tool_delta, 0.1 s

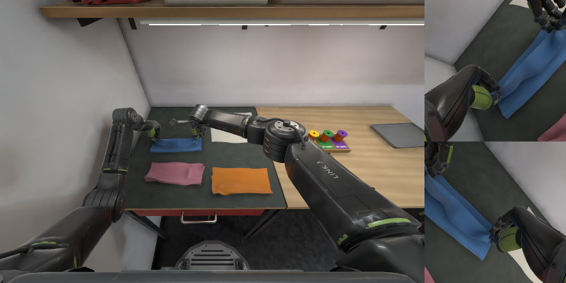R -78 551 505, 2 99 -10, -24 11 96, 0, tips 15 40 123, 21 55 125, 4 56 124, -12 51 122, -28 53 109. L -277 552 494, -3 99 -11, -24 -11 -96, 1, tips 17 -42 122, 21 -57 125, 4 -58 125, -12 -53 122, -27 -55 109. Base. Head 0 49. Camera 1414, 0 75 66, 100 0 0

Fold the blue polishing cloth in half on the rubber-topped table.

R499503503500500500499t501508497i499491497m500499499r500500500 L499497502499500500499t499492497i500506498m501503498r500500500l500500500 B500500500
